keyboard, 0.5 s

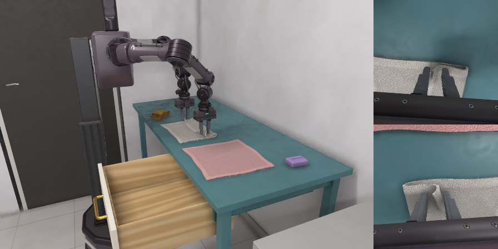R 82 532 1329, 0 100 0, -92 0 -39, 27. L -24 533 1568, 0 100 1, 92 0 40, 21. Base. Camera 1383, -1 35 94, 100 3 0

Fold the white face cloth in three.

R> z13 L> z18
